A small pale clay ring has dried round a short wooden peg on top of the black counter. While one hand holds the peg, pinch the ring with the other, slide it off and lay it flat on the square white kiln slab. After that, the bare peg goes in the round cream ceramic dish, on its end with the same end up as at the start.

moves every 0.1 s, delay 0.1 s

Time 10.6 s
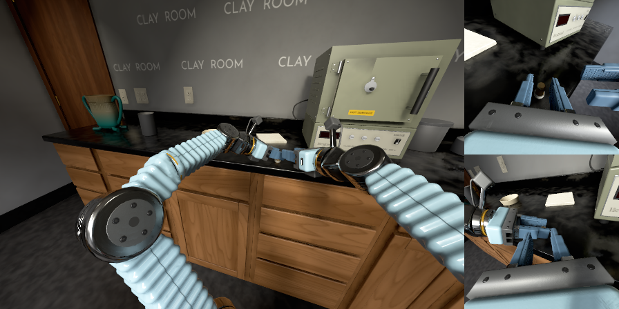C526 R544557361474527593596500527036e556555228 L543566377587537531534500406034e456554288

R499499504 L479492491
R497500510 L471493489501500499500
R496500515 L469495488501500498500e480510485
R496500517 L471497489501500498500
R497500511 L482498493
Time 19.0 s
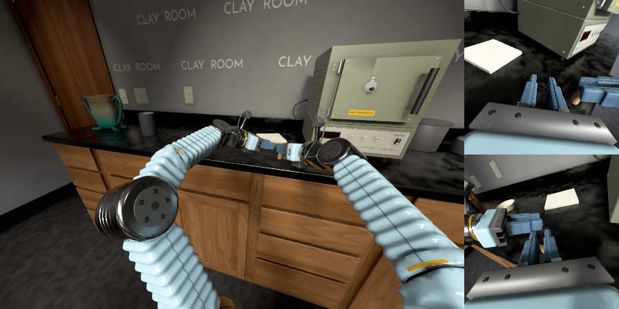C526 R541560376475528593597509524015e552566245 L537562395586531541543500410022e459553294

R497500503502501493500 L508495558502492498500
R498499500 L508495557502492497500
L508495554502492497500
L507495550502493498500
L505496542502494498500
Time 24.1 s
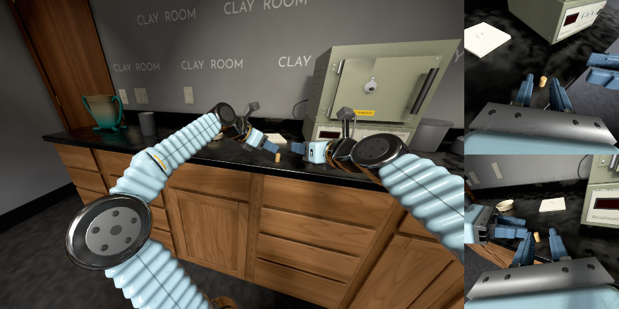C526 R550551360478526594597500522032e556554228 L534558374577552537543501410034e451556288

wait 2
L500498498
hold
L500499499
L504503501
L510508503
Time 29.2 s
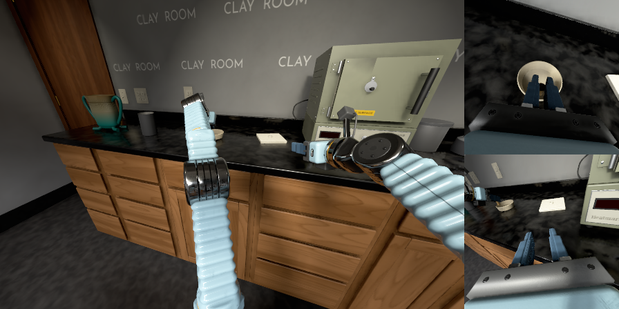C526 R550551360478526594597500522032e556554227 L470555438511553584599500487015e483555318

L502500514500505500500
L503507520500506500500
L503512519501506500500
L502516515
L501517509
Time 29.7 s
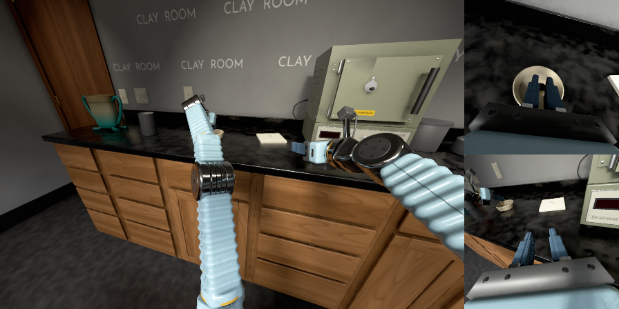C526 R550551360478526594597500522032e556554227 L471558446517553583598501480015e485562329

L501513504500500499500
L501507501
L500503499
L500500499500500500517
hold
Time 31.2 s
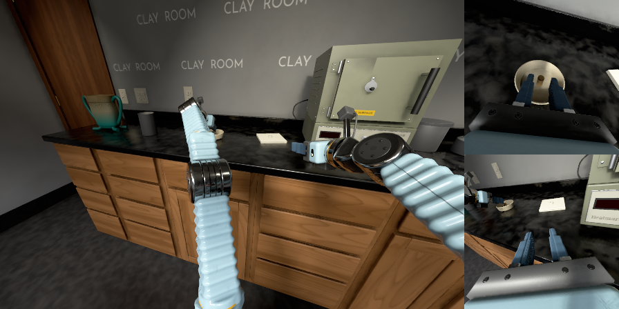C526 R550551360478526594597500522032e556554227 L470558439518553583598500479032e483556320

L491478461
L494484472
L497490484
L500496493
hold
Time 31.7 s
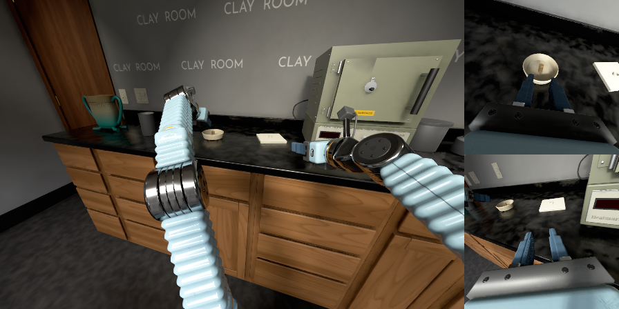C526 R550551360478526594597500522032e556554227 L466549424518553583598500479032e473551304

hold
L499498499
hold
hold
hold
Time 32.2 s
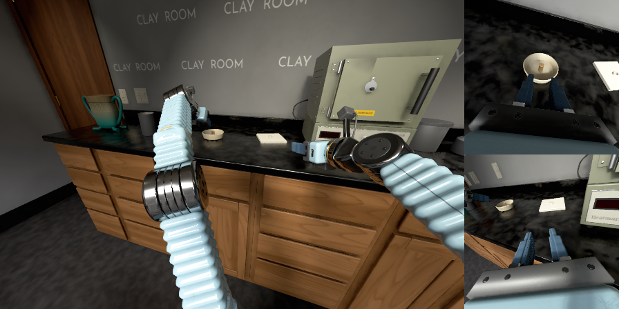C526 R550551360478526594597500522032e556554227 L466548423518553583598500479032e473551304

hold
hold
hold
hold
hold
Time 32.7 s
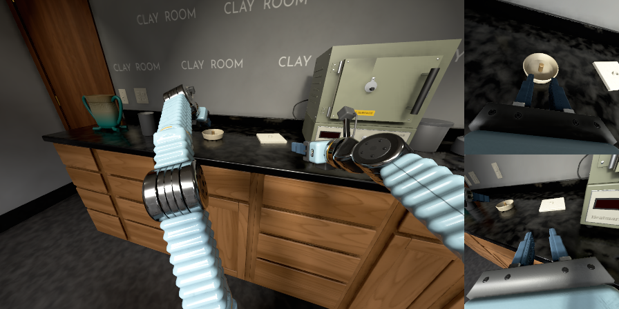C526 R550551360478526594597500522032e556554227 L466548423518553583598500479032e473551304

hold
hold
hold
hold
hold
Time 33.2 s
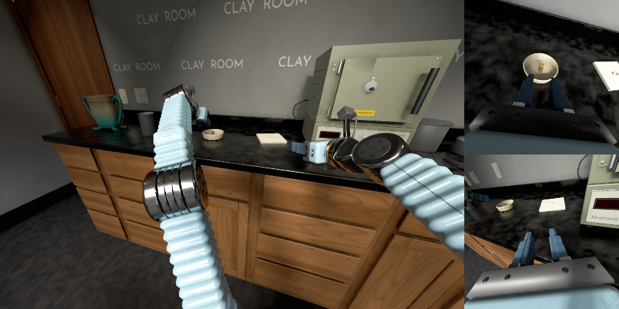C526 R550551360478526594597500522032e556554227 L466548423518553583598500479032e473551304

done
